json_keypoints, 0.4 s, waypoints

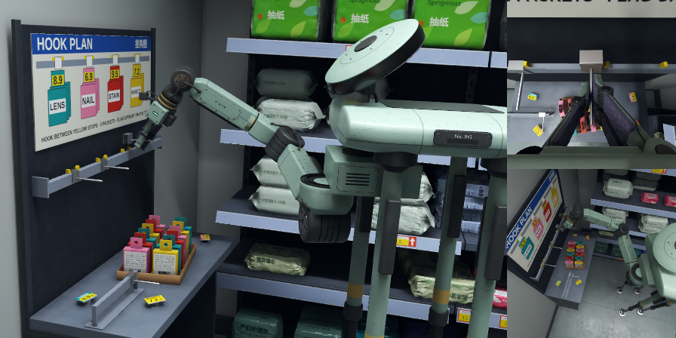R 765 -360 384, 54 -12 -83, -23 -97 -1, 3. Base. Camera 394 1345 720, 1 -97 -23, -100 -2 5
{"arm": {"points": [700.2, -345.9, 483.5, 767.6, -349.2, 383.6, 762.4, -371.4, 383.5]}, "base": [0.0, 0.0, 0.000]}

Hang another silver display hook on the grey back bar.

{"arm": {"points": [710.6, -353.5, 477.5, 777.2, -359.1, 377.4, 772.7, -378.6, 377.5]}, "base": [0.0, -0.1, 0.000]}
